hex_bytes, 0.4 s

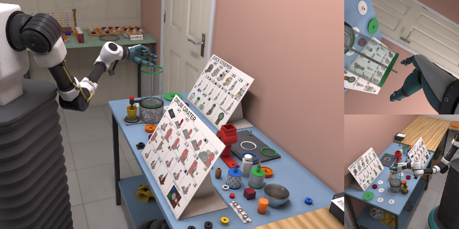R -71 511 1572, 96 26 -7, 6 4 100, 96, tips 15 -12 123, 23 102 126, 6 106 125, -10 40 66, -21 39 60. Base. Camera 822, 2 45 89, 100 -4 0

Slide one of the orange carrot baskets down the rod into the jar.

71B6AB8D09DFA4D8BB4287FB8D481A7FB75881980172980A800800800800800800800800800
